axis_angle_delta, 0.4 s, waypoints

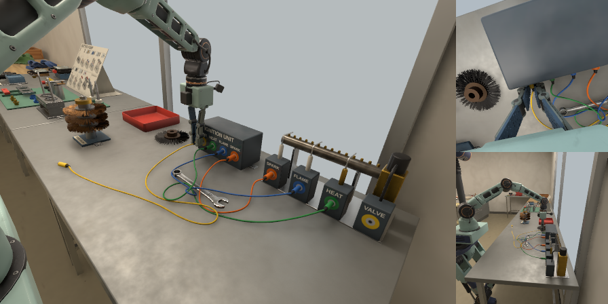R 598 279 56, -1 0 -100, -1 -100 0, 11. Base. Camera 115 -305 390, 66 60 -45, 69 -72 5

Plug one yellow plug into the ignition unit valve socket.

position: 2.4 0.0 0.3; rotation: -0.03 -0.99 0.11 2.8; gripper: 0.0
base: 0.0 0.0 0.0
